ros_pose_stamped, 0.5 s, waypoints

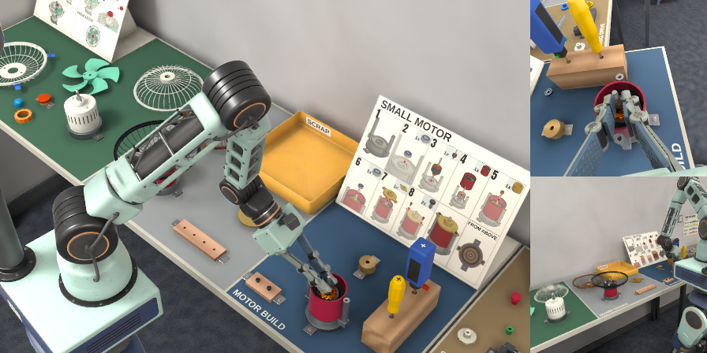R 433 -215 117, 22 -72 -66, -96 -29 1, 13. Base. Camera -315 -905 1418, 46 55 -70, 76 -65 -1
pose: {position: {x: 0.4335, y: -0.2148, z: 0.1167}, orientation: {x: 0.734, y: -0.540, z: 0.330, w: 0.247}}
gripper: {position: 0.0126}
base: {forward: 0.0000, left: 0.0000, turn_left: 0.000}

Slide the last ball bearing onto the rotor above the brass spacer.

pose: {position: {x: 0.4335, y: -0.2148, z: 0.1167}, orientation: {x: 0.734, y: -0.540, z: 0.329, w: 0.247}}
gripper: {position: 0.0248}
base: {forward: 0.0000, left: 0.0002, turn_left: 0.000}
